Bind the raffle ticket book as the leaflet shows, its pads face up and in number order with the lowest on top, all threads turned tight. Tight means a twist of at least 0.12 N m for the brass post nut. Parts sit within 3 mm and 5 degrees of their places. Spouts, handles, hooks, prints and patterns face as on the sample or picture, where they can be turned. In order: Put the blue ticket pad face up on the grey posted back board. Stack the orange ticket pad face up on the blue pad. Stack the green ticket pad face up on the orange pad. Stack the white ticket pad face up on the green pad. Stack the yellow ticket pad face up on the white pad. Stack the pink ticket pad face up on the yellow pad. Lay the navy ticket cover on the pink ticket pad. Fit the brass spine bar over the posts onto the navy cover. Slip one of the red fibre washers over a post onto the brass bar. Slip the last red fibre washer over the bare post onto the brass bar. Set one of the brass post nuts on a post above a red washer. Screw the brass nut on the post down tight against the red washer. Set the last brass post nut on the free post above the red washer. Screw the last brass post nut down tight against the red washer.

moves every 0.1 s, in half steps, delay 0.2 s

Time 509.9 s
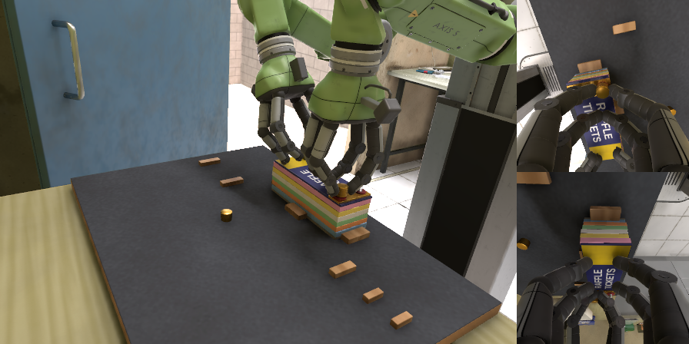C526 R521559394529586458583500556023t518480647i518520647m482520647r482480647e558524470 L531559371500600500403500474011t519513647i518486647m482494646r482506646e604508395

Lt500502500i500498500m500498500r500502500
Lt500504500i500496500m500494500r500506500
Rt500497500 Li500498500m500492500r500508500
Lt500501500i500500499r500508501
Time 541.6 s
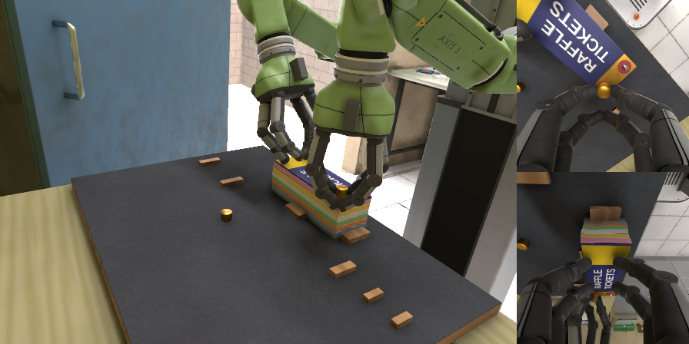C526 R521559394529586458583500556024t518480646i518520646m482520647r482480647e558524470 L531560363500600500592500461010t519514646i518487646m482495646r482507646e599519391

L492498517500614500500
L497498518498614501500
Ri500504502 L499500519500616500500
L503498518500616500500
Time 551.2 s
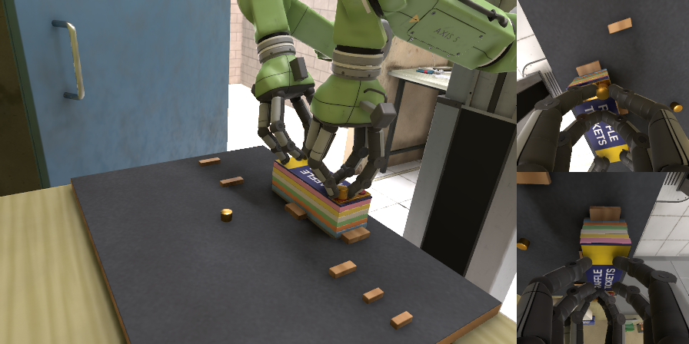C526 R521559394529586458583500556024t518480647i518520647m482520647r482480647e558524470 L532560371500600500402500480009t519512646i518487646m482494646r482504646e604511395

Lt499485493i501522489m500521488
Ri500505501 L500498500t499484492i501524488m500523487r500476486
Lt500486493i501521490m500520489r500479488
Lt500495498i500508497m500508496r500492496
Lt500501500i500499500m500499500r500501500
Ri500505502 Lt500501500i500499500m500499500
Lt500502500i500499500m500499500r500502500
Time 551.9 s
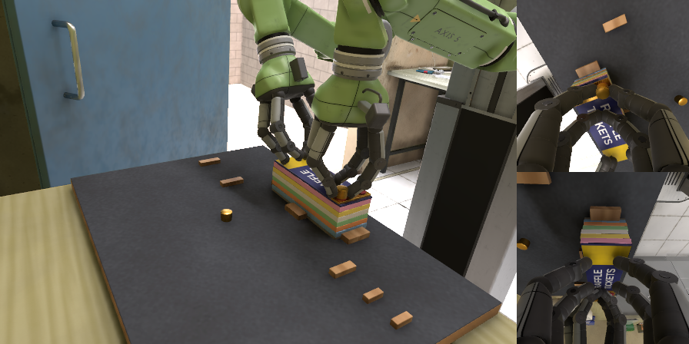C526 R521559394529586458583500556024t518480646i518520646m482520647r482480647e558524470 L532560371500600500401500487010t519513646i518486646m482493646r482505646e604511395

Lt500502500i500499500m500498500r500502500
Lt500505500i500496500m500494500r500506500
Lt500506500i500493500m500490500r500512500
Lt500503500i500495500m500491500
Rt501500500 Li500498500m500493500
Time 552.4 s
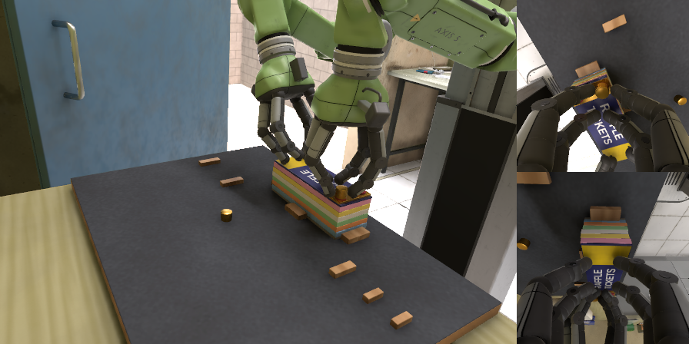C526 R521559394529586458583500556024t518480647i518520646m482520647r482480647e558524470 L532560371500600500401500487019t519517646i518482647m482489646r482509646e604511395

Li500502500r500504500
Li500502500
hold
hold
Ri500504503 L500498500500486500500i500501500m500501500r500499500
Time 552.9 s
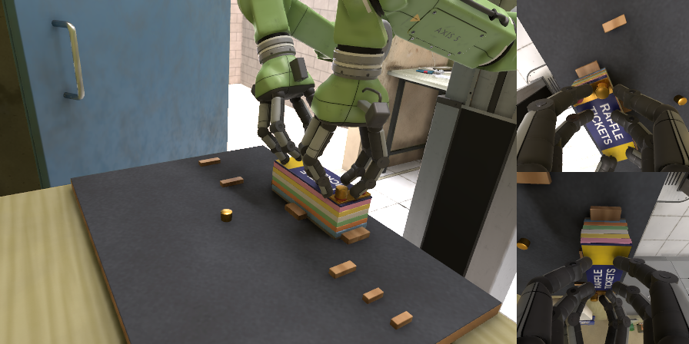C526 R521559394529586458583500556024t519480646i518520646m482520647r482480647e558524470 L532560371500600500401500487023t519519646i518480647m482481646r482519646e604511395

L496498499500468500500t500493498i500511497m500510497r500490497
Rt500499500 L493498498500450500500t500499500i500502500m500501500r500498500
L491498498500438500500t500494498i500510497m500509497r500491497
L491498496500434500500t500502502i500498501m500497502r500503502
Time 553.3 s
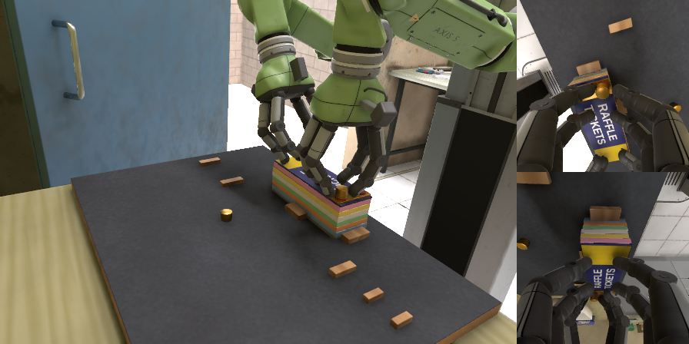C526 R521559394529586458583500556024t519480646i518520647m482520647r482480647e558524470 L531560371500600500404500472016t519516645i518484646m482485645r482515645e603511395

L492500494500436500500t500500501m500500501r500500501
Rt500501500i500505502 L494498493500446500500t500503501m500501502r500499502
L496500495500458500500
L498500499500478500500m500504500r500496500
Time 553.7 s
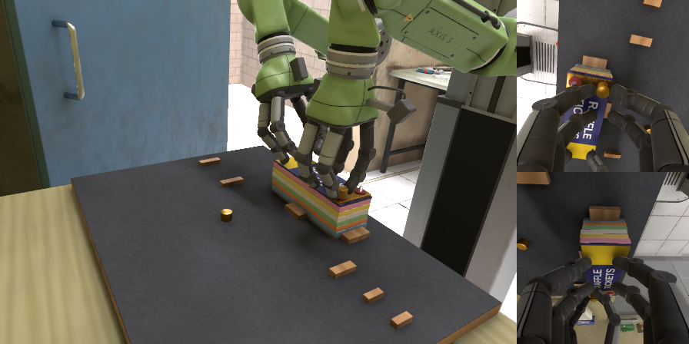C526 R521559394529586458583500556024t519479646i518520647m482520647r482480647e558524470 L530560370500600500428500431017t519516647i518484646m482485646r482515646e601513394

Ri500505502 Lm500505500r500495500
Rt499500500 L502500501500502500500m500505500r500495500
L502500501500504500500m500505500r500495500
L502500499500504500500m500505500r500495500
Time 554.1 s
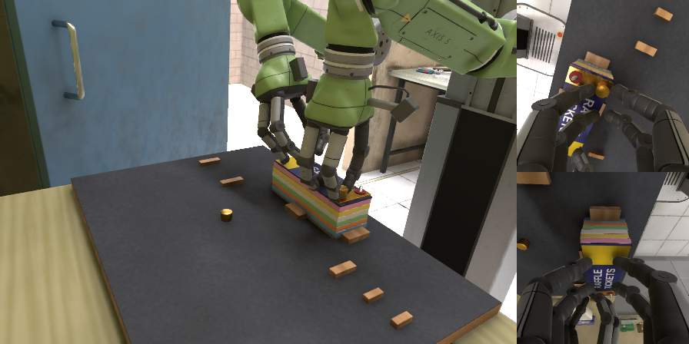C526 R521559394529586458583500556024t519480646i518520647m482520647r482480647e558524470 L529560370500600500438500421019t519518646i518483647m482490647r482510647e600514394

L500500500t500495498i500509497m500508496r500492496
L501500502500502500500t500482493i500525488m500523486r500476486
Rt501500500 L501500502500504500500t500496501i500499500m500503500r500498500
Lt500500501i500503500m500504499r500496499
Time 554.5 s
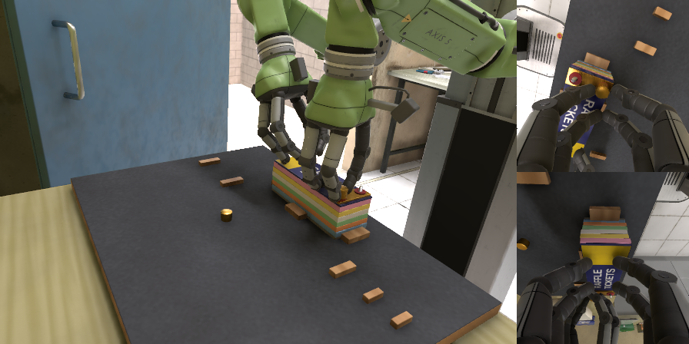C526 R521559394529586458583500556023t518480646i518520647m482520647r482480647e558524470 L529560370500600500437500423015t519516645i518485646m482494646r482506646e600514394

L500498500500502500500t500489495i500519491m500520489r500480489
L502500501500502500500t500478487i500536479m500535475r500465475
L502500501500504500500t500474484i500540473m500539469r500460469
Lt500473484i500540474m500539470r500460469
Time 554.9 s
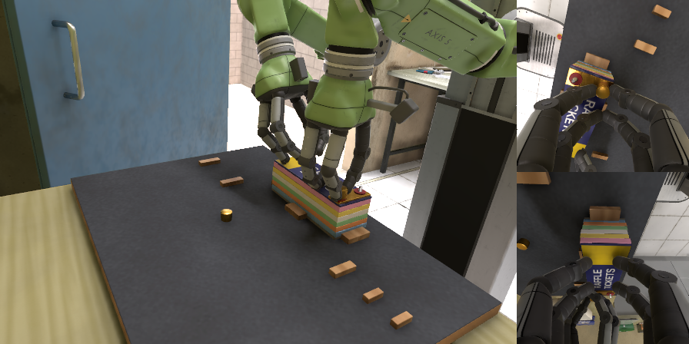C526 R521559394529586458583500556023t519480646i518520647m482520647r482480647e558524470 L529560370500600500435500424010t519513646i518487646m482495646r482505646e600514394

L500496500500502500500
Ri500505502 L500496500500502500500
Rt499499501 L501496502500504500500
L503496503498512501500
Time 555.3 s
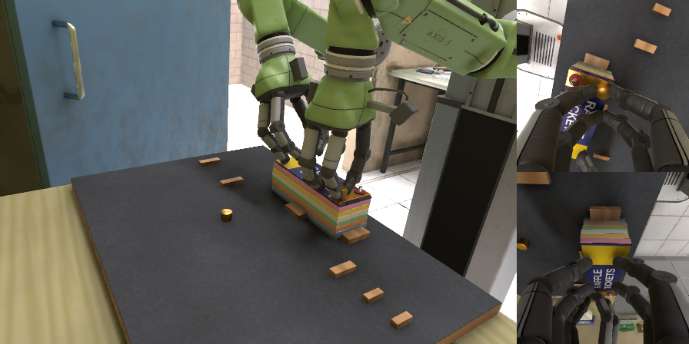C526 R521559394529586458583500556023t519480646i518520647m482520647r482480647e558524470 L529561370500600500433500425008t519512645i518488645m482495645r482504646e601514394

L503498503498522501500
L505498503500534500500
L506496505500542500500
Rt501500500 L507496504500546500500
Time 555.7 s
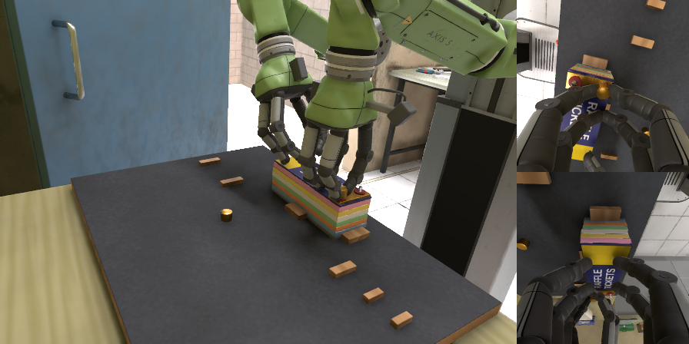C526 R521559394529586458583500556024t518480647i518520647m482520647r482480647e558524470 L530561370500600500425500434008t519512645i518488645m482495645r482504646e601514394

L507496504500546500500
L507498502498546501500
L507498502498544501500
L507496502500538500500
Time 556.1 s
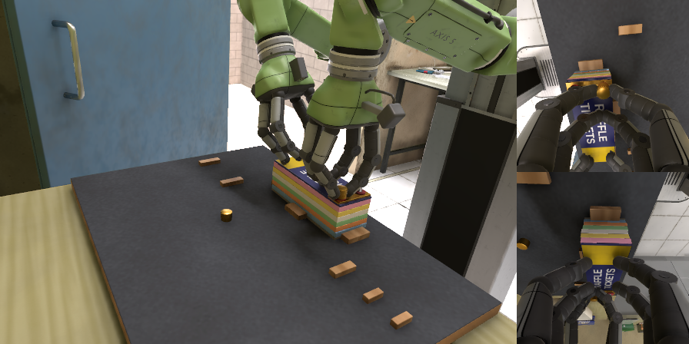C526 R521559394529586458583500556024t518480647i518520647m482520647r482480647e558524470 L531561371500600501407500463008t520512645i518488645m482495645r482504646e602512395

L504496501500528500500
L504498501498516501500
Le501488502
hold
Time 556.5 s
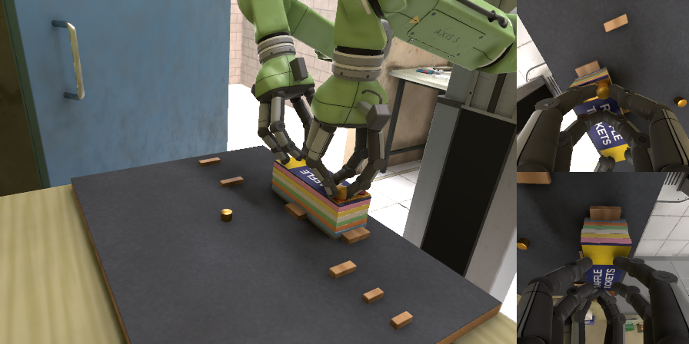C526 R521559394529586458583500556024t518480647i518520647m482520647r482480647e558524470 L532561371500600501401500487008t520512645i518488645m482495645r482504646e604511395

hold
L500496500500500500500
Rt500499500
Lt499476487i501536478m500536475r500463474
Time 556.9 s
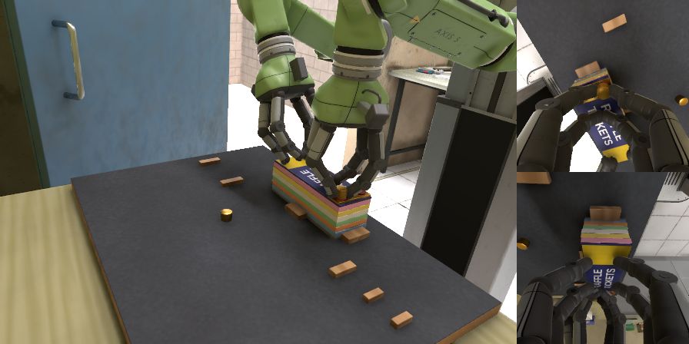C526 R521559394529586458583500556024t518480647i518520647m482520647r482480647e558524470 L532561371500600500401500488008t519512645i518488645m482495645r482504646e604511395

Lt499489495i500518492m500518491r500482490
Lt500501500i500501500m500501500r500500501
Rt501499500 Li500499500m500499500r500501500
Lt500501500i500499500m500499500r500501500
